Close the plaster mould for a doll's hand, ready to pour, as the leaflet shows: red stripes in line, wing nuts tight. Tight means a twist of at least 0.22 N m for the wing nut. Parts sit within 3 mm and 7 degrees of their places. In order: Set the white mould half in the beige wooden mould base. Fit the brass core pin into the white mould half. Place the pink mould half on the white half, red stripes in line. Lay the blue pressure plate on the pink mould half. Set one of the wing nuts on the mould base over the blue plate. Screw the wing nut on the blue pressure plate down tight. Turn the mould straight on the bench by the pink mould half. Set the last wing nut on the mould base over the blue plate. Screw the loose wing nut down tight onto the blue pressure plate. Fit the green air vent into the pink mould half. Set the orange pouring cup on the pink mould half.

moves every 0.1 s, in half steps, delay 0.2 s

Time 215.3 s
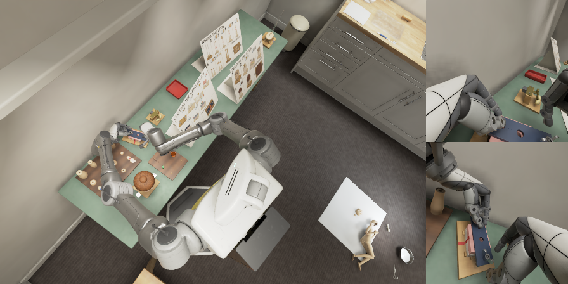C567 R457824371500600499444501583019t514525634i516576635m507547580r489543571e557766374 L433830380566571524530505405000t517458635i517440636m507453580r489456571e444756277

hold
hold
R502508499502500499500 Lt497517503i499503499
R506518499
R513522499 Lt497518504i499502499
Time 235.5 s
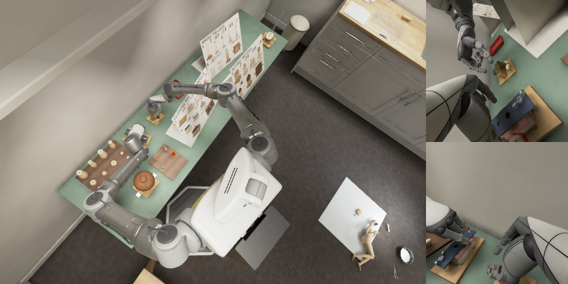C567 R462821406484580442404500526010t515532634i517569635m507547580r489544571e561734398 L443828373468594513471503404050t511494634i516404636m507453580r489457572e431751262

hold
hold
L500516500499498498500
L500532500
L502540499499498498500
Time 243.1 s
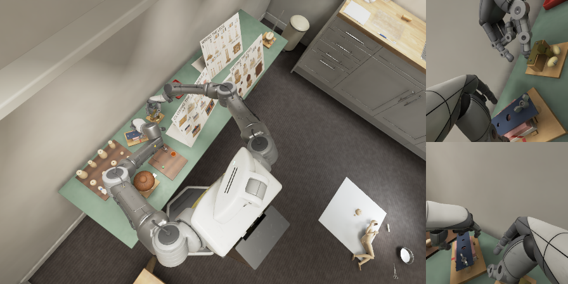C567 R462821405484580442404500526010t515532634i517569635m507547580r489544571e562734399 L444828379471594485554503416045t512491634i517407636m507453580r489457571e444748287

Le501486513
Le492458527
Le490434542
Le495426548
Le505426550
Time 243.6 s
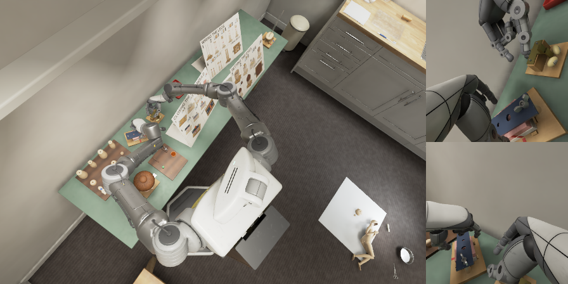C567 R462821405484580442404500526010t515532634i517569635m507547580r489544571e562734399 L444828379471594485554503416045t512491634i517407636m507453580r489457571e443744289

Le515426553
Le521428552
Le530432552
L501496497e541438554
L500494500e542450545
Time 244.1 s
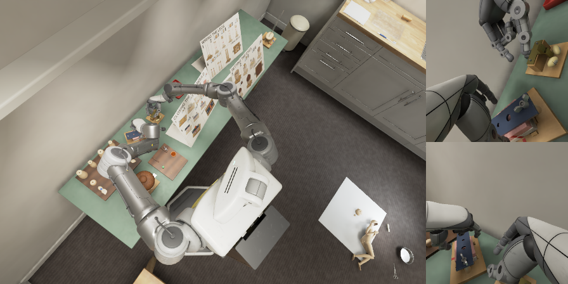C567 R462821405484580442404500526010t515532634i517569635m507547580r489544571e562734399 L444828379471594485554503416045t512491634i517407636m507453580r489457571e444724301

Le530474528
hold
R500496496
hold
hold
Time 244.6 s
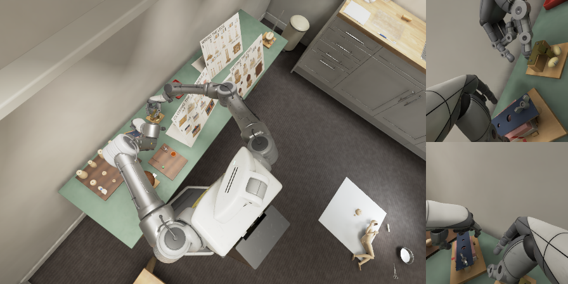C567 R462821405484580442404500526010t515532634i517569635m507547580r489544571e562734399 L444828379471594484554503416045t512491634i517407636m507453580r489457571e451713310

L510482489503498497500t500499500i500503500e485496491
L525470478504496489500t501496500i500507500e460496474
L550476456511490475500t501493500i500510500e436512450
L576492436516484462500t502491500i500505500e430526437
L593504424519482454500t501492500i499505500e438536433
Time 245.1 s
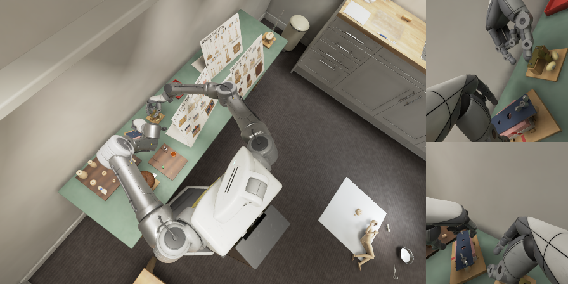C567 R462821405484580442404500526010t515532634i517569635m507547580r489544571e562734399 L447824377476596486556502417040t512489634i517412636m507453580r489457571e447712307

L599514423518482453500t500499500i500504500e449546433
L598522426518482453500t500492499i501514498m500500498r500499498e458562431
L591526429516482456500t500502500i500501500m500500501r500499500e468574429
L571522442513486466500t500499500m500500501e480566439
L551516458511490475500r500501501e489550455
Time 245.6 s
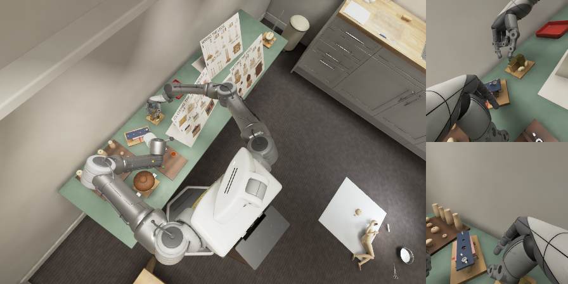C567 R462821405484580442404500526010t515532634i517569635m507547580r489544571e562734399 L473827360515599502568491427024t514479634i517425635m507453579r489456570e432721291

L527508477507494486500e496528476
L511502491e498512490
L502500499499500498500e499502498
hold
hold
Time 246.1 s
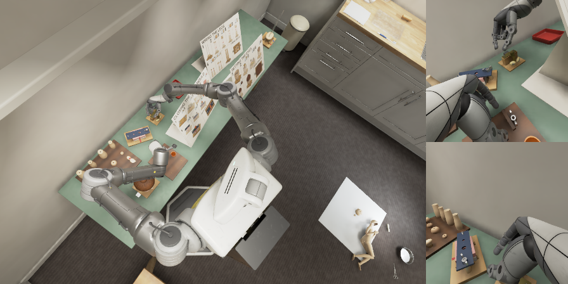C567 R462821405484580442404500526010t515532634i517569635m507547580r489544571e562734399 L483830353529595510570485431028t514480634i516419636m507453580r489457571e429732281

L509508505
L516518512
L523526518502502499500
L523528518
L516528511e523522512
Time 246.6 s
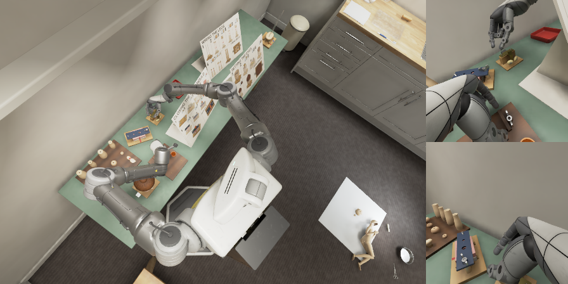C567 R462821405484580442404500526010t515532634i517569635m507547580r489544571e562734399 L485832355529595509570485430028t514480634i516419636m507453580r489457571e431734282

L505524502
L501514497
hold
hold
hold
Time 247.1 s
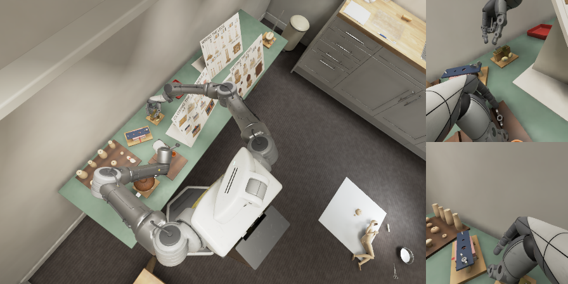C567 R462821405484580442404500526010t515532634i517569635m507547580r489544571e562734399 L487838358530595509570485430027t514480634i516419635m507453580r489457571e436739284

Lt501495500i500504500
Lt501492500i500507500
Lt501494500i500505500
L501500497t501496500i500506500
Lt500501500i500502500
Lt500496499i500506499m500500499
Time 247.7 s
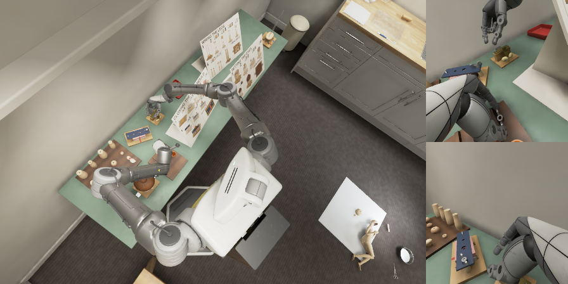C567 R462821405484580442404500526010t515532634i517569635m507547580r489544571e562734399 L487838358530595510570485430019t514474634i516424636m507453580r489457571e436739284

Lt500490498i501511498m500500497r500500497
Lt501487497i502514496m500500496
Lt501488497r500500497
Lt501487497i502514497m500500497r500500497
Lt501491498i501509498m500500497r500500497
Lt500494499i500506499m500500497r500500497
Lt500494499m500500497r500499497
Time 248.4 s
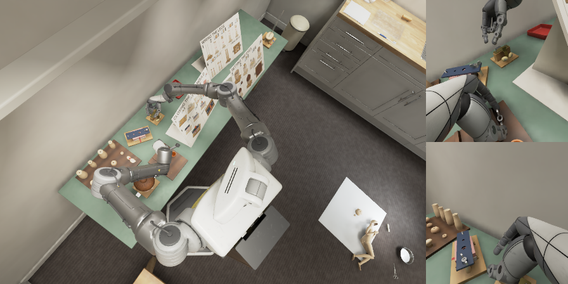C567 R462821405484580442404500526010t515532634i517569635m507547580r489544571e562734399 L487839358530595509570485430017t515473634i517426635m507453576r489457568e436739284

L501494497t500494499m500500497
L501486497t500494499m500499498r500498499
L499478498
L499476498
L501476497
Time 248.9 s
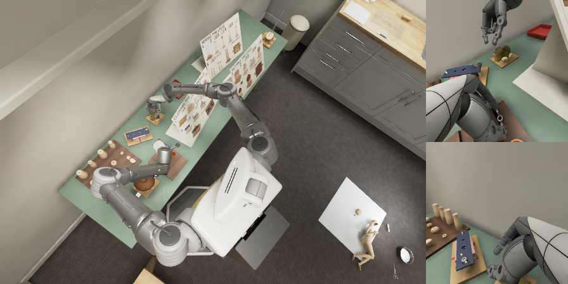C567 R462821405484580442404500526010t515532634i517569635m507547580r489544571e562734399 L487837358530595509570485430018t515473634i516425635m507453571r489456563e435739284

L501476497
L499482498e497484508
hold
hold
hold
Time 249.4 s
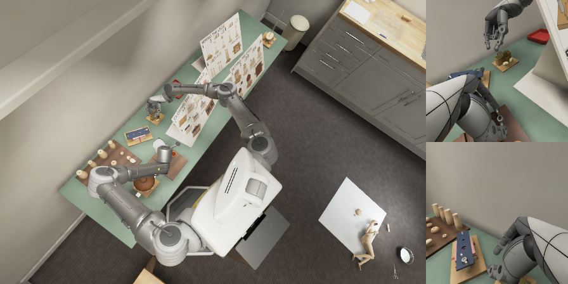C567 R462821405484580442404500526010t515532634i517569635m507547580r489544571e562734399 L487832358530595509570485430018t515474634i516425635m507452571r489455563e433735284

hold
L491480500500504500500
L477466503500512500500
L447462513503528501500t500493499
L419470520504542500500t500493499e459434481
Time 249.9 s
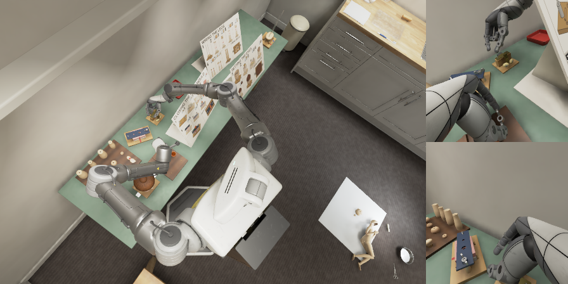C567 R462821405484580442404500526010t515532634i517569635m507547580r489544571e562734399 L486830358530595509568485429018t515474634i516425635m507452571r489455563e433733285

L398470526504552500500t500493499
L393474525504556498500t500491498i501508498r500500499
L391478526504556498500t500490498i501510498m500500498r500499498
L392480528506556499500t500489498i501511498
L392486528506556499500t501488497i502512497m500500498r500499498
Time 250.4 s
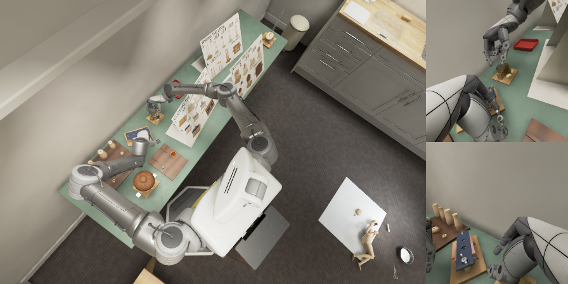C567 R462821405484580442404500526010t515532634i517569635m507547580r489544571e562734399 L467824363531595500539487409018t515473634i516426635m507452571r489455563e424718280

L394490527504556500500t500486497i502513497
L398494526504554500500t500486497m500499499e532528538
L406496524504548500500t500486497
L438512512503534501500t501486497
L470520507503518501500t501486496e543576518
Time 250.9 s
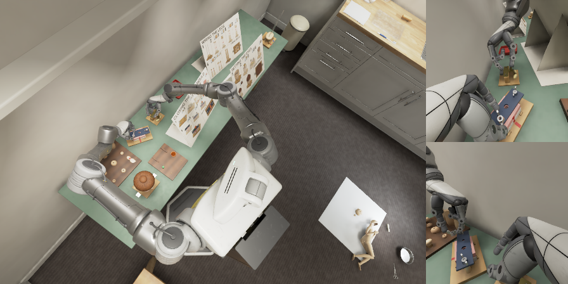C567 R462821405484580442404500526010t515532634i517569635m507547580r489544571e562734399 L436821371528595488486492401018t515473634i516426635m507451568r489454561e425714285

L491518500t501486496
Lt501486497
Lt500489498i501511498
Lt500493499i501507499
L503496497500500500500t500494499i501506499m500501501r500500501
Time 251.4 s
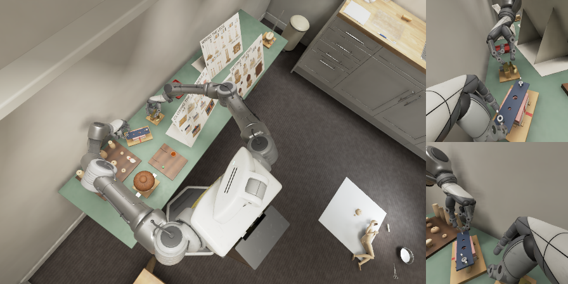C567 R462821405484580442404500526010t515532634i517569635m507547580r489544571e562734399 L430825372526596486474493404018t515473634i516426635m507451568r489454561e432726288

Lt499494499m500501502r500501502
L502500495t500494499i501506499
L504506494499498503500t500493499m500500502
L504510494500496504500t500493499r500500501
L503510497t500493499e510528498
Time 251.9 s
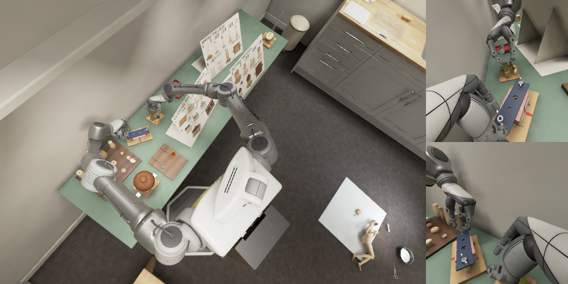C567 R462821405484580442404500526010t515532634i517569635m507547580r489544571e562734399 L430825372526596486474493404018t515474634i516426636m507452570r489454562e432726288

L501508497t500493499
L502504495t500493498
Lt500493498
Lt500494498
Lt500494499
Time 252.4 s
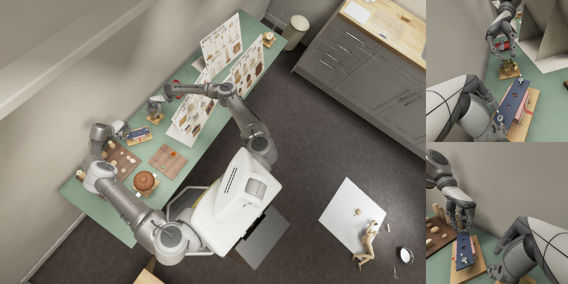C567 R462821405484580442404500526010t515532634i517569635m507547580r489544571e562734399 L430827372524596486476492403018t515473634i517425636m507452571r489454563e433729288

Lt500494499
Lt500494499
Lt500494499
L504498494t500494499
Lt500494499
Lt500494499
Lt500492499i501508498
Lt500494499i501506499
Lt500498500i500502500
Lt500501500i500499500
hold
Lt500501500
Lt500501500i500499500
Lt499504500i500497500
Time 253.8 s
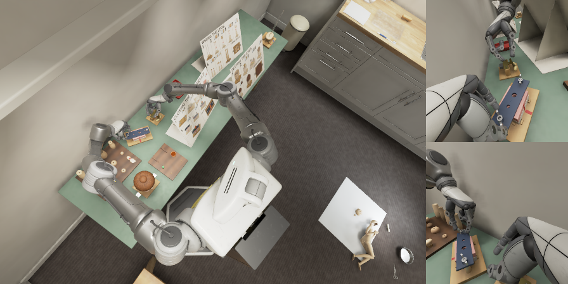C567 R462821405484580442404500526010t515532634i517569635m507547580r489544571e562734399 L430827372524596486476492403020t514474634i516423636m507452571r489454563e432728287

Lt499505500i500494500m500501503r500501502
Li500496500m500501506r500502505
Lt500502500i500499500m500500506r500501506
L500496496m500500505r500501505
L500486496m500500504
L501474497r500501502
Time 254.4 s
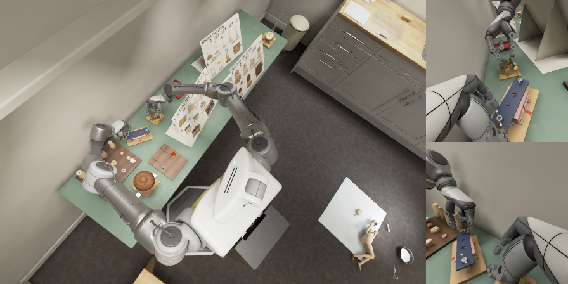C567 R462821405484580442404500526010t515532634i517569635m507547580r489544571e562734399 L430828372524596486476492403027t514479634i516418636m507453576r489456568e432728287

L499470498r500500501
L501474497
L498482496
hold
L503496497
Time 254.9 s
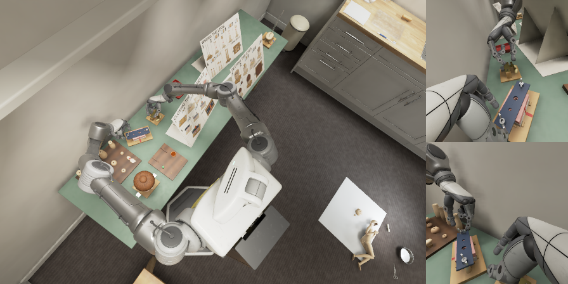C567 R462821405484580442404500526010t515532634i517569635m507547580r489544571e562734399 L430823372524596486476492403027t514479634i516419636m507453580r489457571e430724287

hold
hold
R501482497
R501464497
R501442497
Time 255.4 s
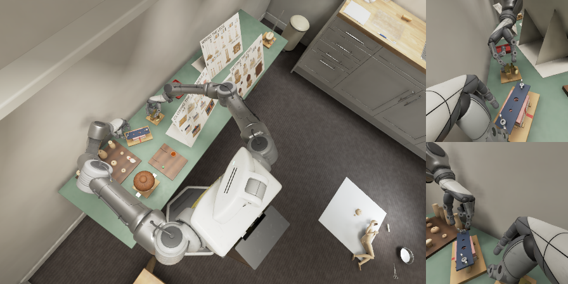C567 R462821405484580442404500526010t515532634i517569635m507547580r489544571e562734399 L430822372524596486476492403027t514479634i516419636m507453580r489456571e429723287

R502428495e510446522
R501416497e508436523
R501412497e504436520 L500498496
R501410497
R501410497
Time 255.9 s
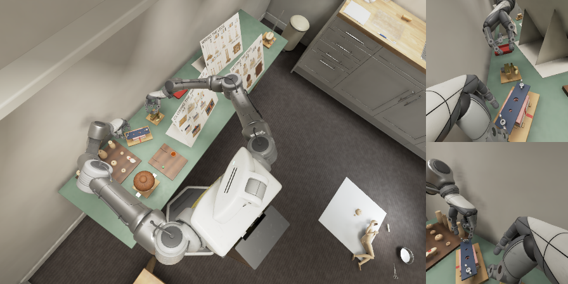C567 R462807405484580442404500527010t515532634i517569635m507547580r489544571e566721404 L430822372524596486476492403027t514479634i516419636m507453580r489456571e429723287

R501410497
R500412496
R500416496e502446505
R500422496e502450504
R499438498e501466502
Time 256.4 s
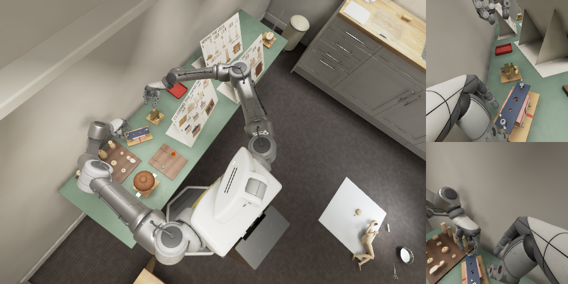C567 R462784405484580442404500527010t515532634i517569635m507547580r489544571e571704408 L430822372524596486476492403027t514479634i516419636m507453580r489456571e430723287

R501458497499498498500e496482500
R501476497
hold
hold
hold
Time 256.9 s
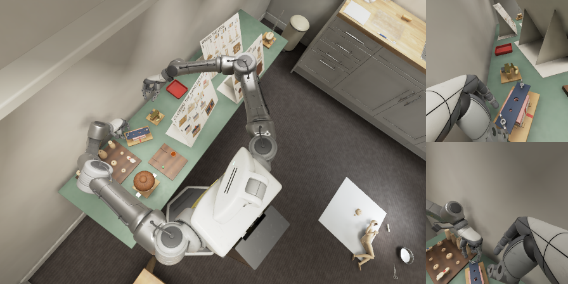C567 R462771405484580442403500526010t515532634i517569635m507547580r489544571e572694409 L430822372524596486476492403027t514479634i516419636m507453580r489456571e430723287

hold
R499500494
R502508490500500496500
R506520484499498492500e488524499 Le509508505
R507532477498498486500e490536498
R509546472498498481500e483546497
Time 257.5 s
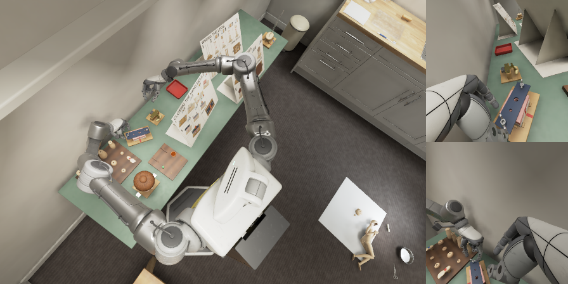C567 R462772404485580441403501526010t515532634i517569635m507547580r489544571e572694409 L430822372524596486476492403027t514479634i516419636m507453580r489456571e429723287

R510552469501498478500e482548495
R511560467504500474500e480552494
R512564464505504472500e479556492
R509568461507506471500e477562488
R506568464512512473500e483566486
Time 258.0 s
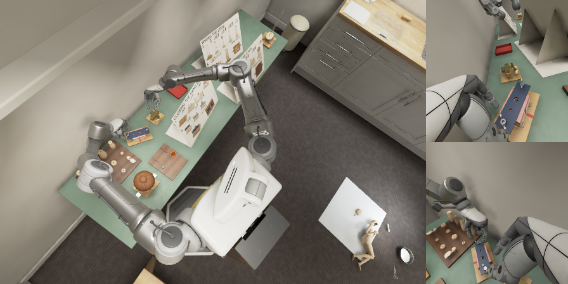C567 R466786397503581441405521525010t515532634i517569635m507547580r489544571e570703408 L430822372524596486476492403027t514479634i516419636m507453580r489456571e429723287

R502566466517516475500e484572483
R497560469521522478500e484576479
R488552473521526484500e487576475
R481544476525532491500e488576473
R474532476526536499500e491578469
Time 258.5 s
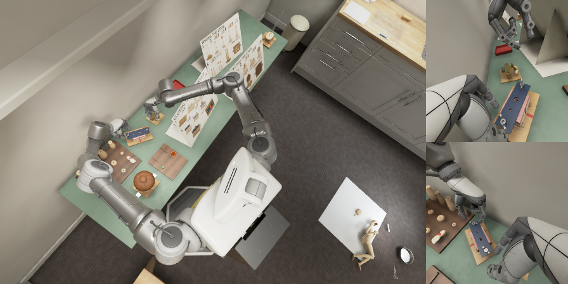C567 R467803390514586450417538541010t515532634i517569635m507547580r489544571e567720405 L430822372524596486476492403027t514479634i516419636m507453580r489456571e429723287

R471518478526540508500e494576467
R469506479524544515500e495574465
R467496480521546523500
R468484481517546529500
R472478482514544531500
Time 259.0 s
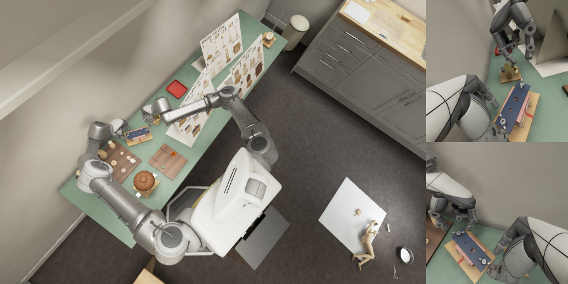C567 R458809386495594467437522574010t515532634i517569635m507547580r489544571e565739397 L430822372524596486476492403027t514479634i516419636m507453580r489456571e429723287

R477472484512542532500e499554463
R483466486508538534500e501546467
R488466488507532532500e502540471
R493470490505526526500e502534475
R495476493503520523500e500524480
